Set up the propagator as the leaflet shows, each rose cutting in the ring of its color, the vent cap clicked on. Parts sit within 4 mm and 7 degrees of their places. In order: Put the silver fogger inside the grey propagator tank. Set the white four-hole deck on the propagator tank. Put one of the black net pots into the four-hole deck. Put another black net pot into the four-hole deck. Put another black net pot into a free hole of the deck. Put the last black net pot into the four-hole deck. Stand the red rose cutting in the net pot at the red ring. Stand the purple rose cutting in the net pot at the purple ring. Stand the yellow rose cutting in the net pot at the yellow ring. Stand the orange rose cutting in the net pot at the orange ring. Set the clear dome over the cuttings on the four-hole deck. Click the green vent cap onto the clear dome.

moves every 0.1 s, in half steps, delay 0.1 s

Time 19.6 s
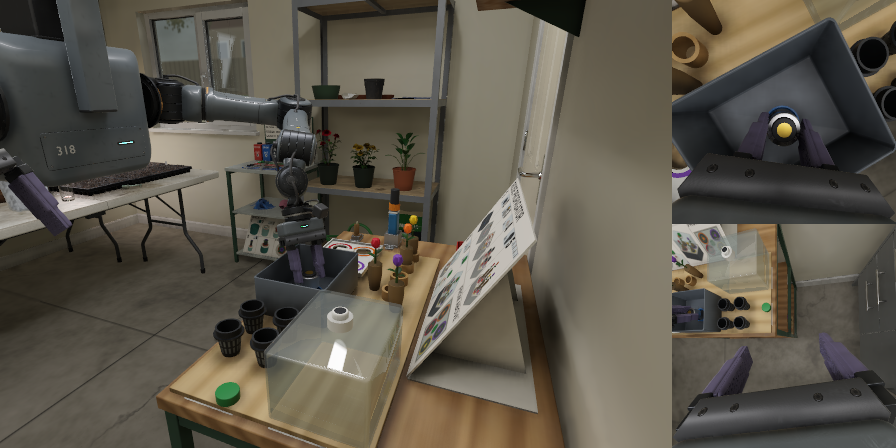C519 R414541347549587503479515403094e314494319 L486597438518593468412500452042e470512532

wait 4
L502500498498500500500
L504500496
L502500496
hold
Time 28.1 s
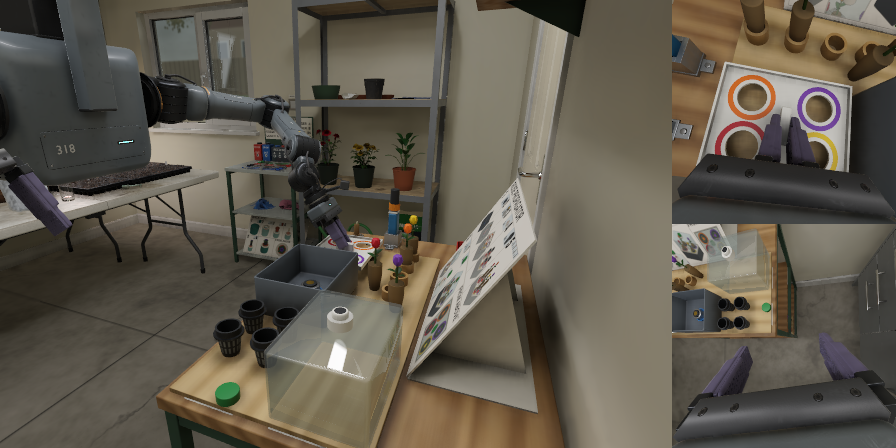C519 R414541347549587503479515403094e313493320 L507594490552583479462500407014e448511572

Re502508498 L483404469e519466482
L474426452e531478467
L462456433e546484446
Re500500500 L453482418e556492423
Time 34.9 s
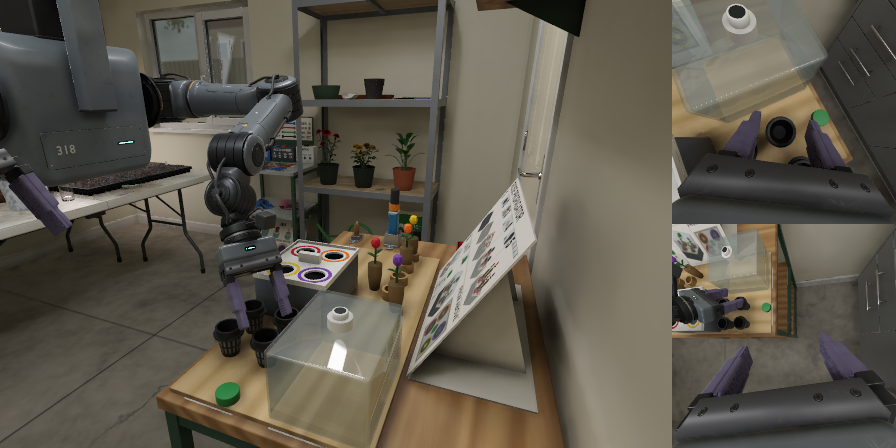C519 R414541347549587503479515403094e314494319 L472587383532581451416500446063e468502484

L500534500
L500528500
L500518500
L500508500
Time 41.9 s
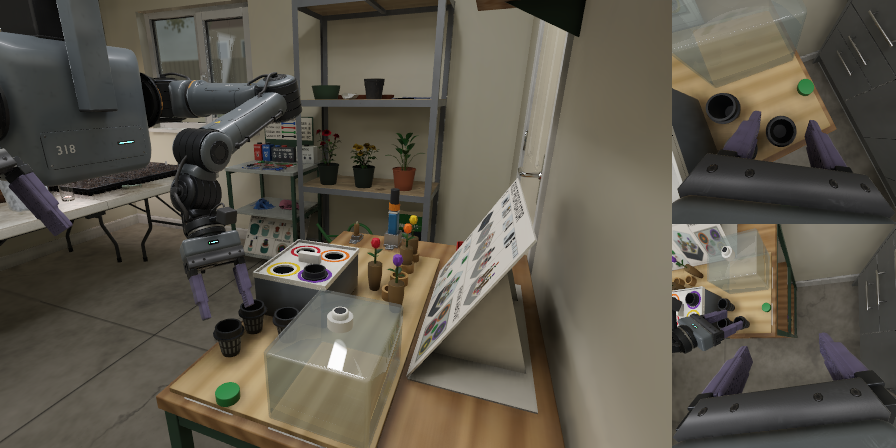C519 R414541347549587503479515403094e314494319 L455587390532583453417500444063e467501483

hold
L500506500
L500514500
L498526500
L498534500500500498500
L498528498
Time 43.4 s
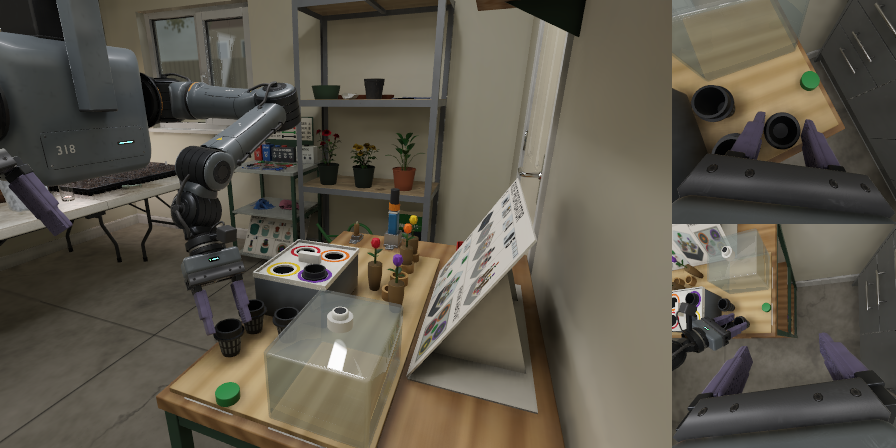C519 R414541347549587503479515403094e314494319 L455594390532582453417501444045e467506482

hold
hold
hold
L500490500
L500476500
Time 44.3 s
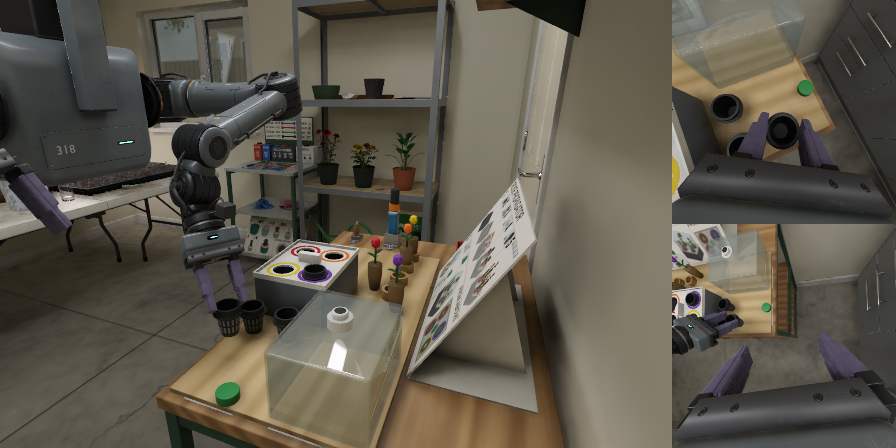C519 R414541347549587503479515403094e314494319 L455582391533582453417500444042e467500484

L529432556500492500500e510446551
L538448571500488500500
L541462579500488502500
L543476583502488500500
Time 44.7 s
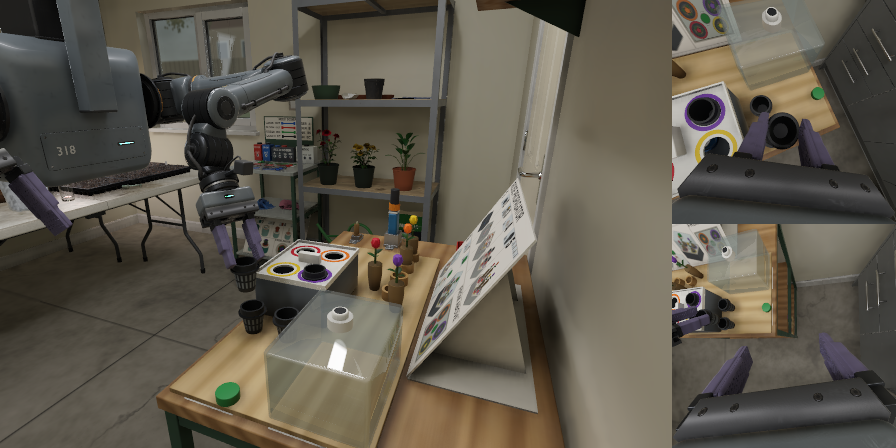C519 R414541347549587503479515403094e314494319 L462569405536582455422500438042e470489496

L543488585502488500500
L541500583500488500500
L534504569500490500500
L526506550500492500500
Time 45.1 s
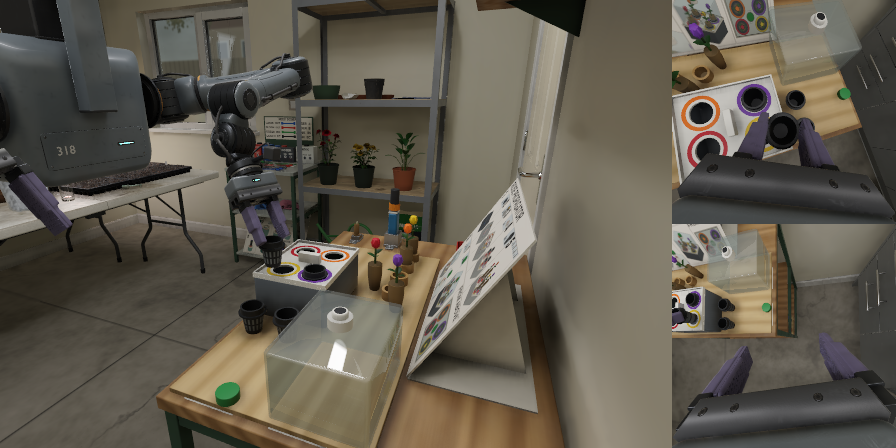C519 R415541347549587503479515403094e314494319 L471566423539582459427500431042e472488515

L516512527
L507516509502498500500
L500512502
hold
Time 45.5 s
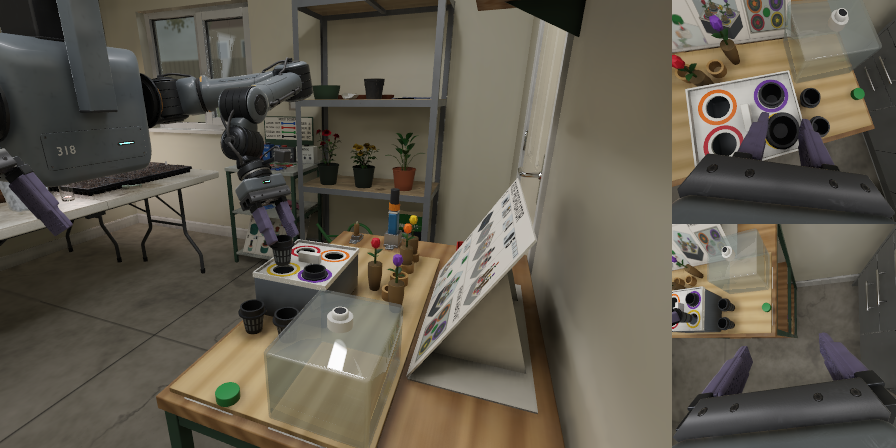C519 R414541347549587503479515403094e314494319 L474569428541582461429501429042e472490522

hold
hold
hold
L502512500498500498500e500502502
L502528500
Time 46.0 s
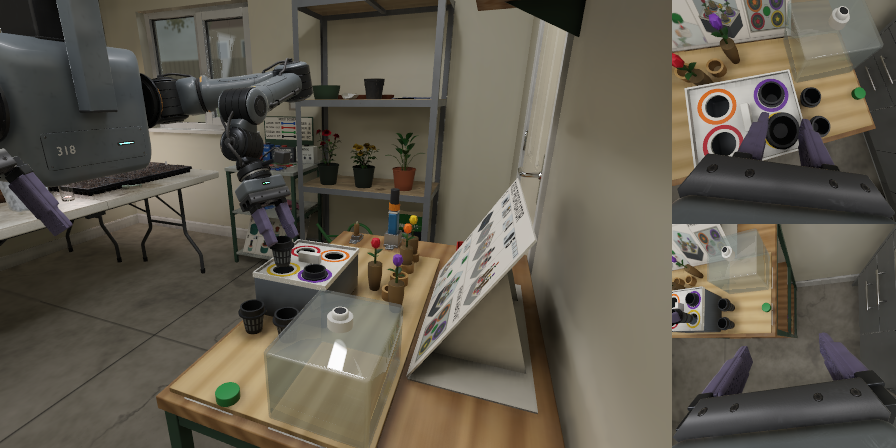C519 R414541347549587503479515403094e314494319 L474569428541582461430501429042e472490521

L500544500
L500554500
L500546500
L500530500500500500512
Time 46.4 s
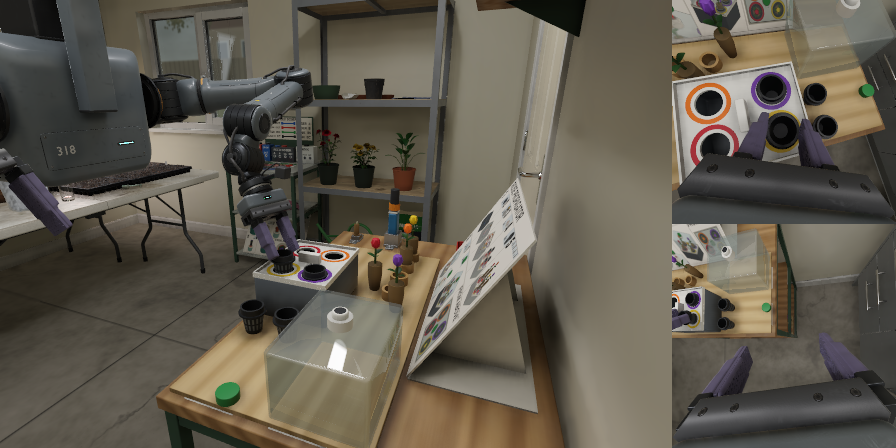C519 R414541347549587503479515403094e314494319 L474577428541582460430501429042e472495521

L500514500
hold
L500502500
hold
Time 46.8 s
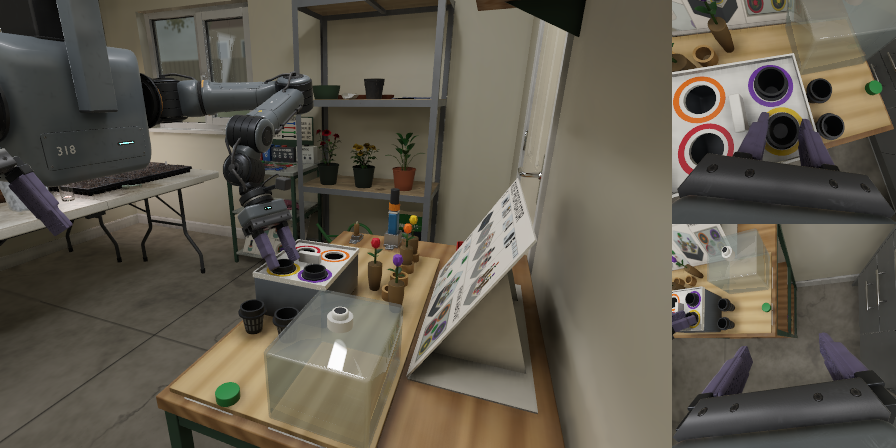C519 R414541347549587503479515403094e314494319 L474582428541582460430501429044e472498521

hold
hold
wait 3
L500488500
L500476498
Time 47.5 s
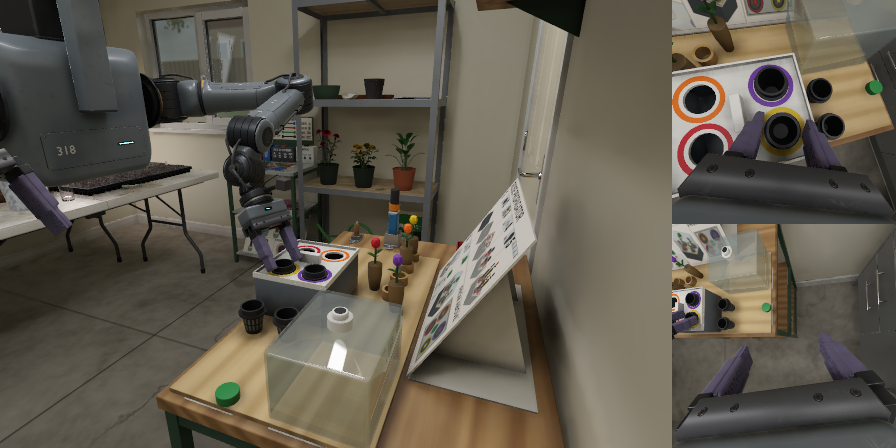C519 R414541347549587503479515403094e314494319 L474582428541582460430501429054e473498521

L501470490500498500500
L502470482500494500500
L507478463500484500500
L512488447500476500500
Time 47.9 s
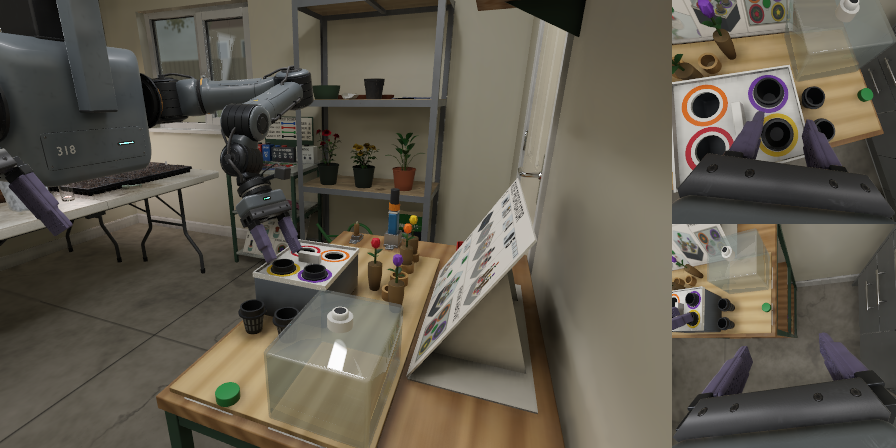C519 R414541347549587503479515403094e314494319 L474576426542582461431501427054e472495518

L514494431498470500500e491488392
L514498427498468500500e482488383
L511500435500472500500e477488398
L508502447500476500500e472480410
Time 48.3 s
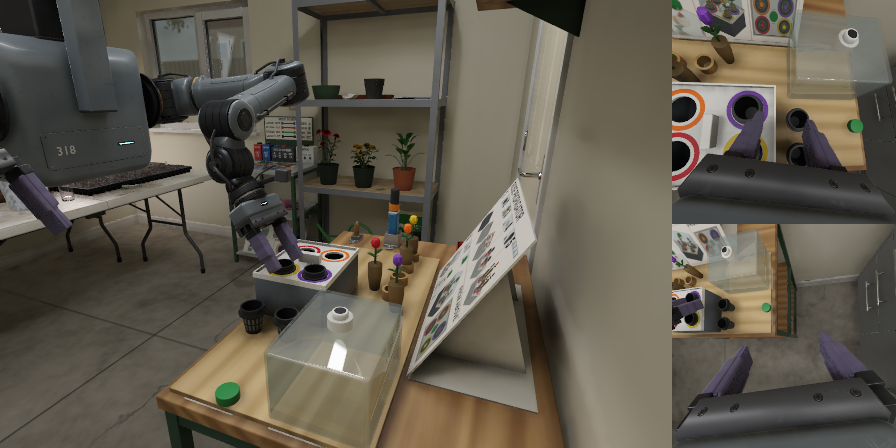C519 R414541347549587503479515403094e314495319 L478575410550582471450500413054e471492496

L507508461500480500500e472476426
L506518471500484500500e475486442
L504534480e485508461
L503548484500498500500
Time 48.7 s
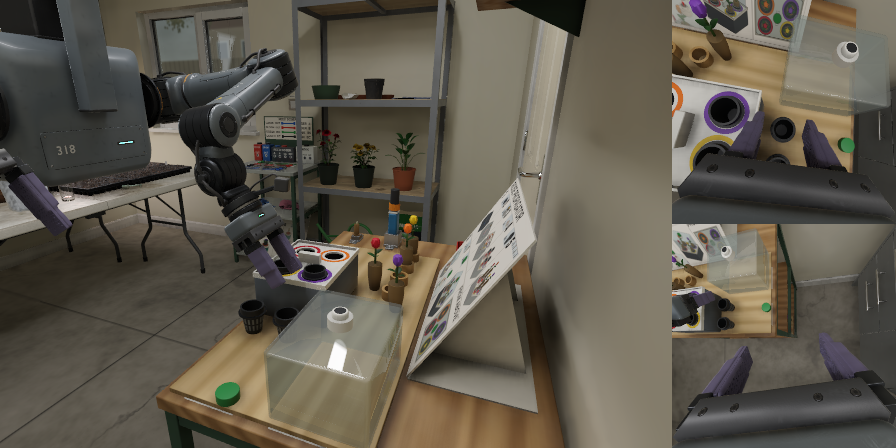C519 R414541347549587503479515403094e314494319 L479578402553582479463500407054e465488480

L501544492
L500530498
L500514500
L500504500
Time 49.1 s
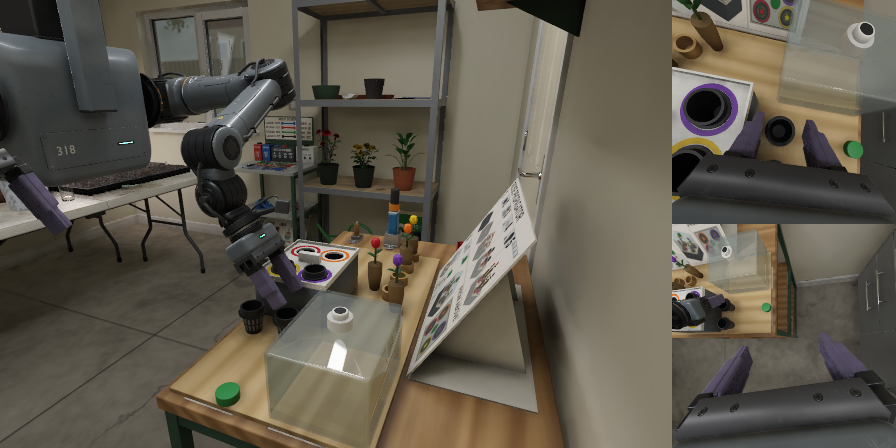C519 R414541347549587503479515403094e314494319 L479586400553582479463500407054e464494476

hold
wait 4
L500508500
L500516500
L500528500
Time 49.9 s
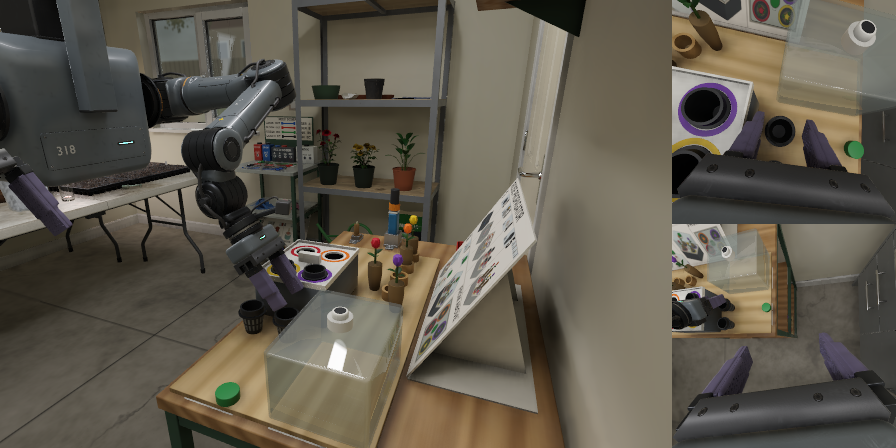C519 R414541347549587503479515403094e314494319 L479587400553582479463500407054e464494476

L500534500
L500530500
L500520500
L500510500
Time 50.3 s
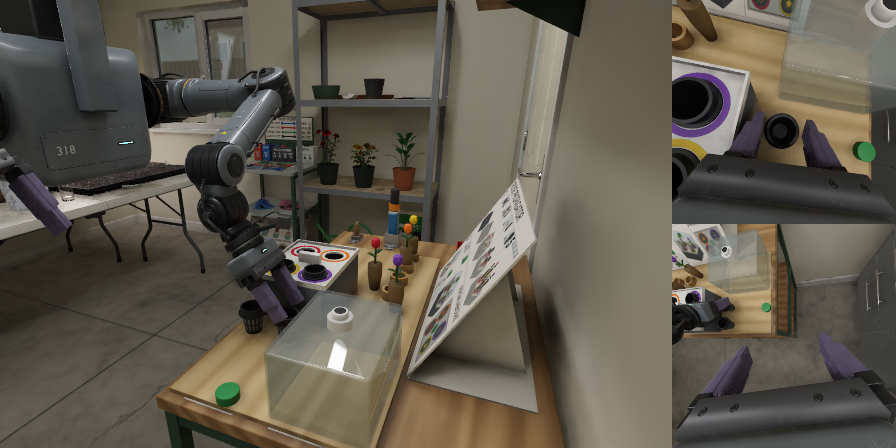C519 R414541347549587503479515403094e314494319 L479593401553582479463500407054e464499475

hold
hold
L500500500500500500480
hold
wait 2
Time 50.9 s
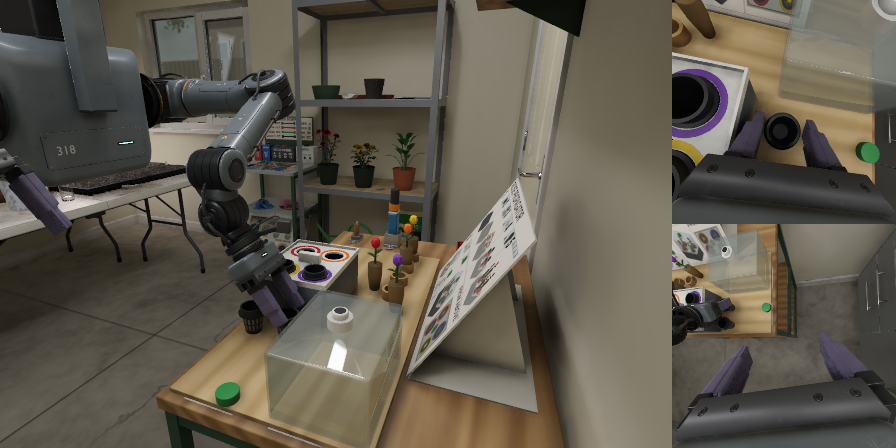C519 R414541347549587503479515403094e314494319 L480595401553582479463500407054e464499475

hold
hold
hold
hold
L500486500500500500491
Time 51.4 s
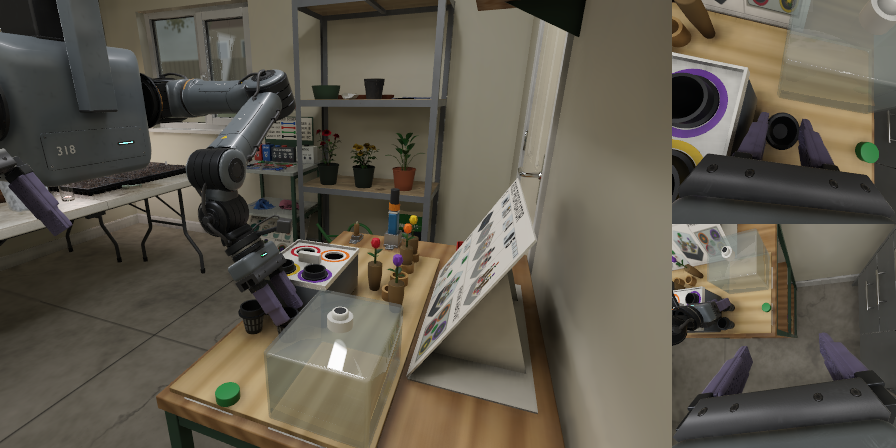C519 R414541347549587503479515403094e314494319 L479595400553582479463500407043e464499475

L500470500
L500444502
L502420504
L505404510e500434518
